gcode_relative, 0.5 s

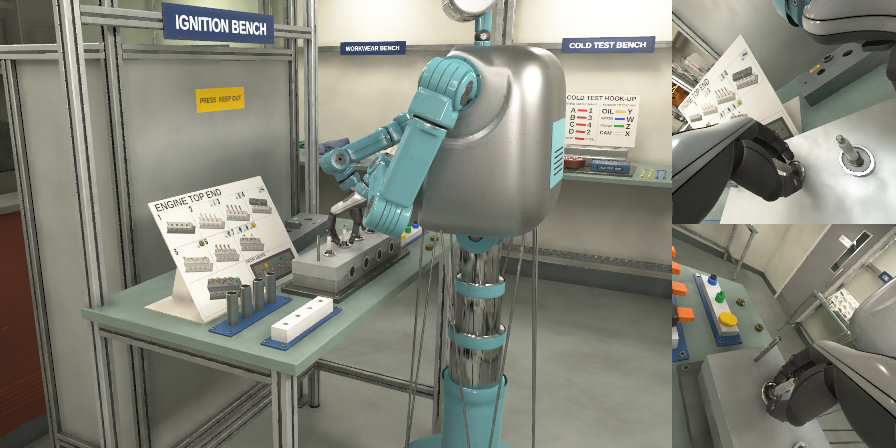R 364 -105 107, 0 0 -100, -88 -47 0, 22, tips 15 28 124, 24 65 125, 6 65 125. L 365 60 107, 0 -1 -100, -90 -44 0, 22, tips 15 -28 125, 24 -65 125, 6 -66 125. Base. Camera -394 1513 572, 46 -85 -25, -88 -48 0

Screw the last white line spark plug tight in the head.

T1 G91 G1 X0.0 Y0.0 Z0.0 A0.0 B0.0 C0.0 S12.4
T1 M100 (thumb) 0.5 5.6 0.0
T1 M100 (index) 0.0 -4.6 -0.1
T1 M100 (middle) 1.0 -3.9 0.0
T2 G91 G1 X0.0 Y0.0 Z0.0 A0.0 B0.0 C0.0 S9.6
T2 M100 (thumb) -0.1 -8.2 0.8
T2 M100 (index) 0.0 6.5 0.1
T2 M100 (middle) 0.0 7.2 0.4
